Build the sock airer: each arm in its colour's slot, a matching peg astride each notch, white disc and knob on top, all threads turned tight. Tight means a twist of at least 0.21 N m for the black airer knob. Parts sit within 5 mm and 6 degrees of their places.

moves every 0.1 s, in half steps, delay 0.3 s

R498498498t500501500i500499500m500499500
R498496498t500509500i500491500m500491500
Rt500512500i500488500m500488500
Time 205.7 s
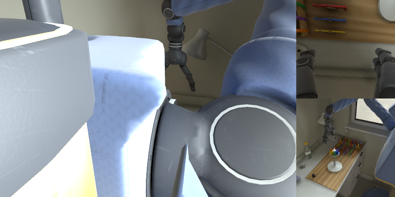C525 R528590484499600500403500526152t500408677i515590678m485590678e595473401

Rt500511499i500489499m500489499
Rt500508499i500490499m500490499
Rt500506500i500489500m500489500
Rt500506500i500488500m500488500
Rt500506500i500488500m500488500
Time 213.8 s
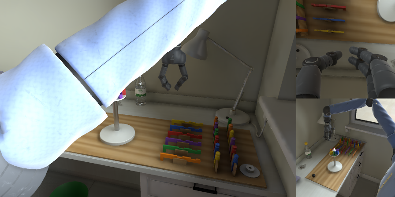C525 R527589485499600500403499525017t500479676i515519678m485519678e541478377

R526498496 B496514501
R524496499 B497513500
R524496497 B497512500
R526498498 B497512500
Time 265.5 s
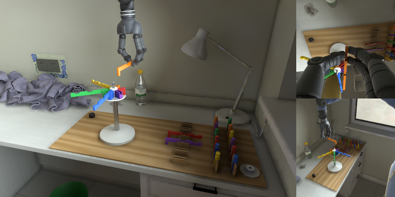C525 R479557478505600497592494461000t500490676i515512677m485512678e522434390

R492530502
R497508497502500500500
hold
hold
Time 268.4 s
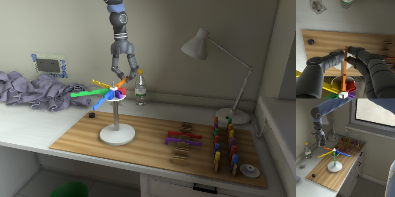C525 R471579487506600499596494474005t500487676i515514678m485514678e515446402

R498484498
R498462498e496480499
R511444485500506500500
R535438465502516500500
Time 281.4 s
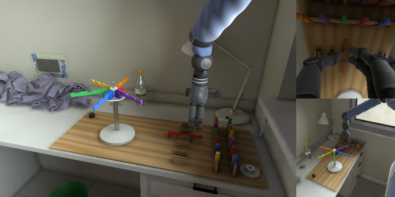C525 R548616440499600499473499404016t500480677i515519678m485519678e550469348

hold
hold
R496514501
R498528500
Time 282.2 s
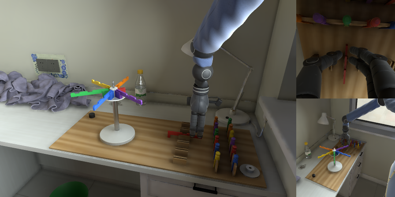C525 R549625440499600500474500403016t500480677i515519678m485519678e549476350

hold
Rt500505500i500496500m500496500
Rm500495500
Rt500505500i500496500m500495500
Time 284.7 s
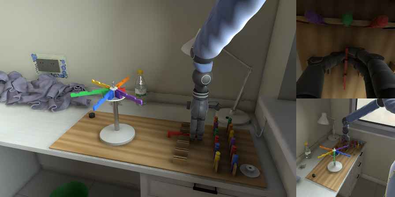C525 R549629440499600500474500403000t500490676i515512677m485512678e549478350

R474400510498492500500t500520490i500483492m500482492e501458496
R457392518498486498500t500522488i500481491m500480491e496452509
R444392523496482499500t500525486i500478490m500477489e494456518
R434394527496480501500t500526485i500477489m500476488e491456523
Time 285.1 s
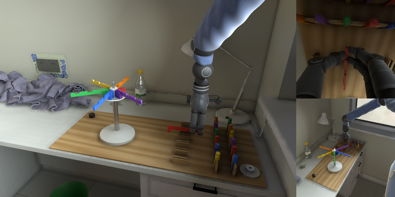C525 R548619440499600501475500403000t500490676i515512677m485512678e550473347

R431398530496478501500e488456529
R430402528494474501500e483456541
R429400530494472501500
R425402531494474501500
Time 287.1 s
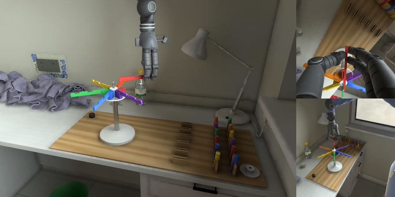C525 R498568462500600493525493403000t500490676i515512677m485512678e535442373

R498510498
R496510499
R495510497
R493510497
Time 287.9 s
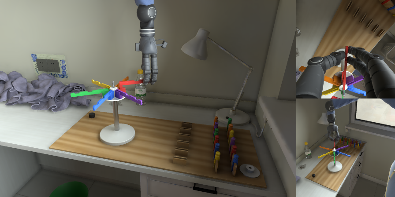C525 R498573462500600493525493403000t500490676i515512677m485512678e536445374

R496512499502500498500
R496510499
R496506499
R498502498502500498500
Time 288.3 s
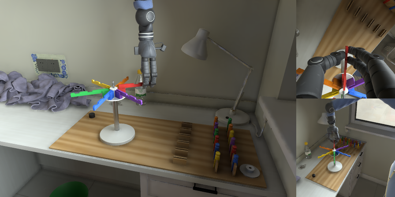C525 R497577461501600494525494403000t500490676i515512678m485512678e535447375

hold
hold
hold
Rt500514494i500487495m500487495
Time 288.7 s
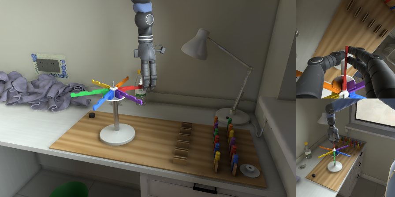C525 R497579462503600494525494403000t500490676i515512678m485512678e535448376

Rt500505498i500496498m500495498
Rt500499500i500501500m500501500
Rt500498500i500502500m500502500
Rt500497500i500503500m500503500
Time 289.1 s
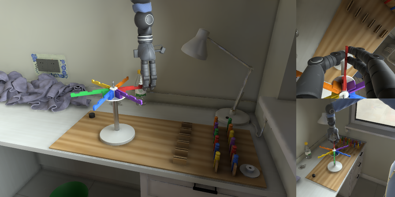C525 R497579462503600495525494403001t500489676i515512678m485512678e535448376

Rt500497500i500504500m500504500
Rt500490500i500508500m500508500
Ri500506500
Ri500504500
hold
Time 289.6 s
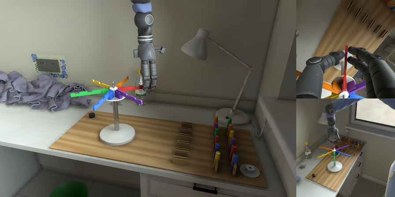C525 R497579462503600495525494403008t500485676i515516678m485516678e535448376

R498492498t500499500i500501500
R498472498
R503450495500504500500e502478489
R533438484500520500500e513478468
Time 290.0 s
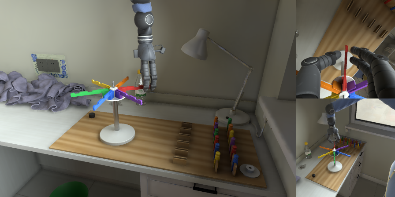C525 R497579462503600495525494403023t500477676i515522678m485522678e535448376

R568444472502540498500e526486445
R593474465503558497500e535512437
R602506463503570497500e535530439
R595530466503574497500e531536446
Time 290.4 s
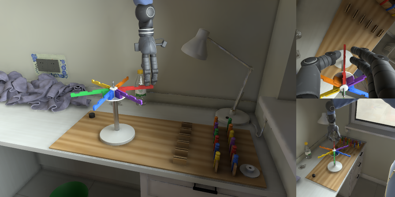C525 R502569460503600495515494401024t500476676i515522678m485523678e539443368

R586538470503576497500e525538455
R576540473503576497500e522538460
R571542472503576497500e519540465
R571542472503576497500e518540463
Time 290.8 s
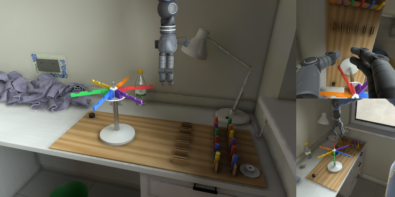C525 R520570453502600496471497404024t500476676i515522678m485523678e544448358

R571544472503574497500e515540468
R572546474503574497500e512536473
R574548473503574497500e511538475
R576554473504574499500e511540475
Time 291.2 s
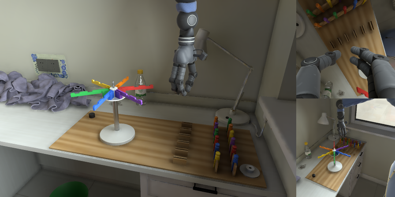C525 R537580448501600497425498434024t500476676i515522678m485523678e548455349

R579560470504574499500
R579568468504568499500
R570572474504556499500
R547562481502536498500
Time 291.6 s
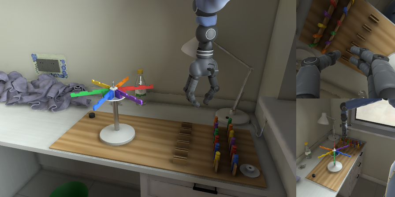C525 R555593442500600499400500490024t500476676i515522678m485523678e551465342

R524548488502516498500
R505522497
R499504496
hold
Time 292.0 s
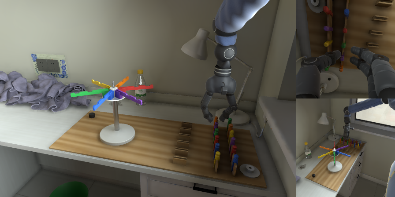C525 R568606438499600499403499524024t500476677i515522678m485523678e552471341

hold
R496514499500500500500
R497532497e495518524
R497540497e493518522
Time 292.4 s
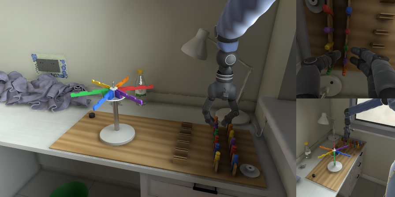C525 R569610437500600500403500526024t500476676i515522678m485523678e552473341

R498534498
R498518498
R497504497
hold
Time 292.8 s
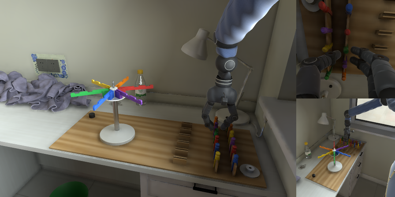C525 R569617437500600500403500526024t500476677i515522678m485523678e551476344

Rt500504500i500496500m500495500
Rt500505500i500495500
Rt500505500i500495500m500494500
Rt500505500i500495500m500494500
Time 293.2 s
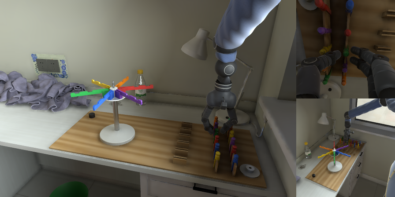C525 R569619437500600500403500526024t500476676i515522678m485523678e551476343

Rt500505500i500495500m500494500
Rt500501500i500499500m500498500
Rt500504498i500496498m500497498
Rt500508496i500493497m500495497
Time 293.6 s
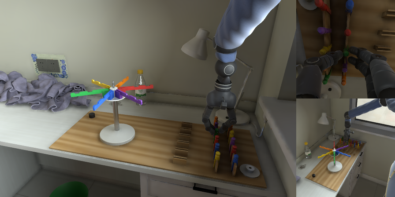C525 R569619437500600500403500526012t500482676i515517678m485516678e551476344

Rt500510496i500492497m500493497
hold
Rt500508497i500492497
Ri500491497
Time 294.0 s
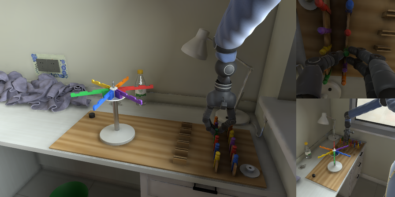C525 R569619437500600500403500526005t500485675i515515678m485510676e551476343

hold
R496490499
R496472499
R496448499
R494418499500502500500m500499500
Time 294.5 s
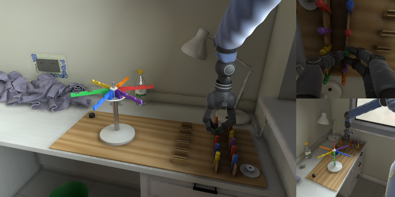C525 R569619437500600500403500526002t500486675i515515678m485506675e551476343

R487398499500504500500e506462482
R469390501500508500500i500490496
R451390503498514500500
R439394503498518502500
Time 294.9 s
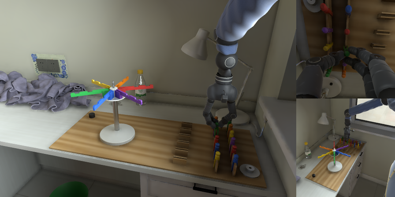C525 R569609437500600500403500526001t500487675i515515678m485506675e552472340

R431398505500520502500
R425404503500522502500e499474496
R419408504498526502500e497470505
R413412505498528502500e496472509
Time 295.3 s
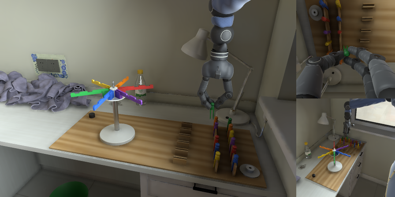C525 R560587438500600501406499535001t500487675i515515678m485505675e553464333

R407418505498528502500e495478513
R401426506500528502500e495482515
R395434505500530502500e494482520
R391442506500532502500e492484528
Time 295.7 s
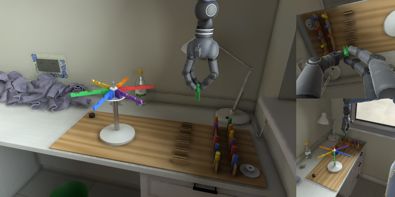C525 R542565439500600502415499553001t500487675i515515678m485505675e553457331

R387452507499532504500e489482535
R383460508499530504500
R381466508501530504500e485480544
R377476507501530504500e478454550
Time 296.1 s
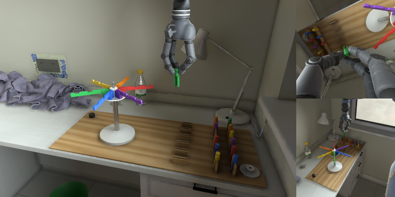C525 R520553440500600503429498570001t500487675i515515678m485505675e552453336

R376484505501530504500e468424557
R379490507500528502500e458404561
R379494507501528504500e459428563
R377498507501528504500e464464566
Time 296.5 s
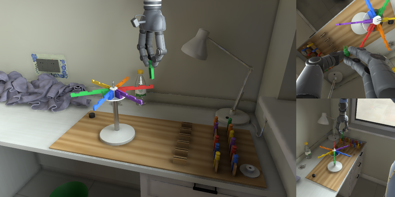C525 R499547442499600504444496583001t500487675i515515678m485505675e549447344

R380506505501526504500e466490569
R380512505501522504500e462498576
R382518506501520504500e460500577
R389530507501518504500
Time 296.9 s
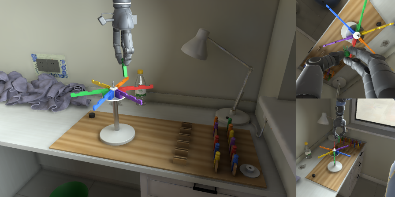C525 R474546443499600505462495592001t500487675i515515678m485505675e540431358

R403538506500514502500
R435540502500508502500
R467538499
R489522498
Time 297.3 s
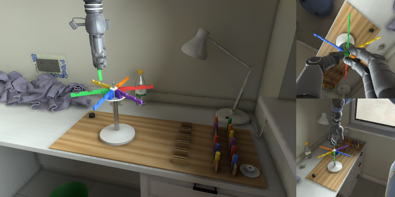C525 R450551445499600505477495597001t500487675i515515678m485505675e530430376

R497508497
Rt500506498i500489496
hold
R496496499
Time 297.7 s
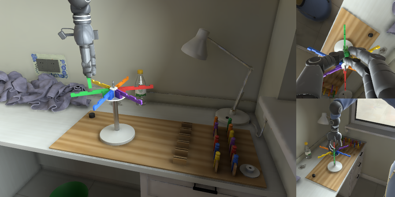C525 R441559445498600505481495598001t500487675i515515678m485505675e526435384

hold
R497500497
R495504495
R495508495
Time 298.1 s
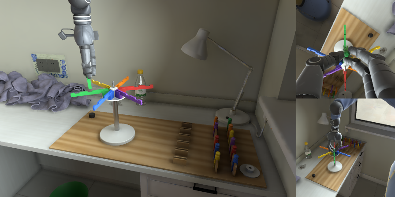C525 R441559445498600505480494598001t500487676i515515678m485505675e526435384

R497512497e504508499
R498518498e502510502
R498524498500498500500e503518503
R498532498498496500500e503524505
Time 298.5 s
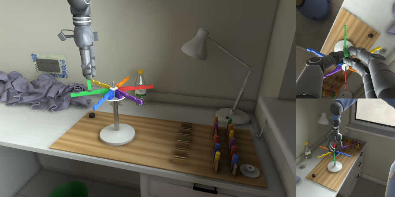C525 R441560445498600505481494598001t500487676i515515678m485505675e526436385

R498536498500494500500e503526505
R498534500500492500500e503526505
R498528498500492500500e505522503
R498520498500494500500
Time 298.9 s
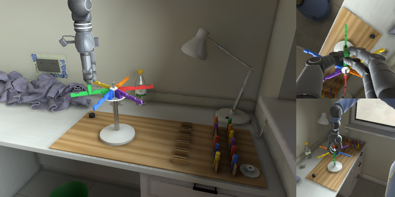C525 R441566445497600504479495598001t500487676i515515678m485505675e526438386

R498510498502496500500
R498506498500496500500
R498502498500498500500
R498498498
